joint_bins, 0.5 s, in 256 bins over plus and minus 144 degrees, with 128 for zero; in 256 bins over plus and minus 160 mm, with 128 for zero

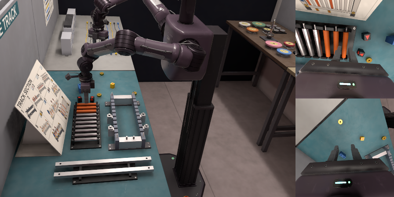R joints 141 50 -141 105 -74 27 75, 474 -314 218, 0 0 -100, -86 50 0, 40. L joints 104 -1 -128 70 -58 25 -16, 547 5 61, 0 0 -100, 0 -100 0, 22. Torso joints 787. Base. Camera 499 1299 898, -18 -82 -53, -98 17 8

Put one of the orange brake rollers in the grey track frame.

128 128 128 128 128 128 128 92 126 127 127 126 129 127 128 52 128 128 128 128
